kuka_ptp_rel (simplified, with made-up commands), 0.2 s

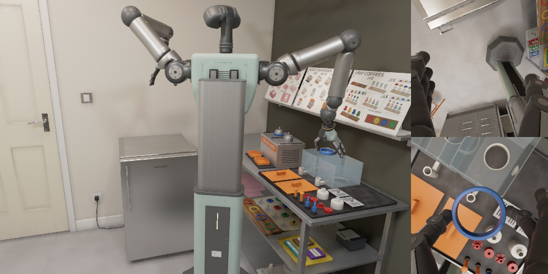R joints -2 120 -76 129 8 -21 -146, 233 -570 233, 33 -18 -93, -50 -87 -1, 72, tips 0 -47 145, 23 80 145, 0 43 146, -23 80 145. L joints 0 137 9 120 -68 43 -137, 389 396 566, 0 0 -100, 0 -100 0, 126, tips 0 76 145, 23 -74 147, 0 -74 147, -23 -74 147. Torso joints 937. Base. Camera -1351 -94 728, 95 12 -27, 13 -99 1

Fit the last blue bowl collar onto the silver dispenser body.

R: PTP_REL {A1 0.01, A2 0.00, A3 -0.35, A4 -0.14, A5 0.41, A6 0.21, A7 -0.20}
R: GRIP(57.1)
L: PTP_REL {A1 0.34, A2 -0.02, A3 0.09, A4 0.36, A5 -0.09, A6 0.05, A7 0.25}
SET_base({forward 15.4, left 14.9, turn_left 5.74})
